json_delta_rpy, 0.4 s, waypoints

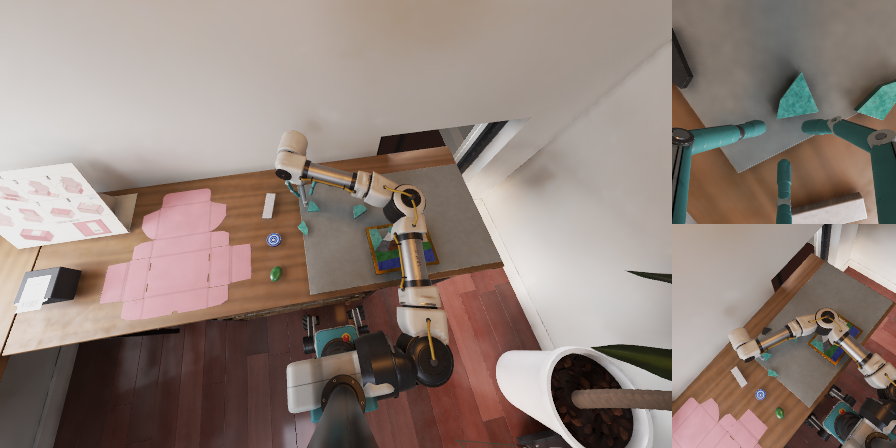R 672 40 910, 0 0 -100, -52 86 0, 44, tips 0 -29 200, 24 14 200, -25 15 200. Base. Camera 183 -3 1724, 39 -7 -92, -17 -99 0

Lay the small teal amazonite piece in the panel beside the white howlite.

{"arm": {"position": {"x": -1.1, "y": -8.1, "z": 1.6}, "rotation": {"roll": 0.5, "pitch": -0.2, "yaw": 0.0}, "thumb": {"thumb_x": 0.0, "thumb_y": 0.6, "thumb_z": 0.2}, "index": {"index_x": 0.2, "index_y": -0.1, "index_z": -0.1}, "middle": {"middle_x": 0.2, "middle_y": 0.1, "middle_z": -0.6}}, "base": {"forward": -31.1, "left": -24.4, "turn_left": 0.3}}
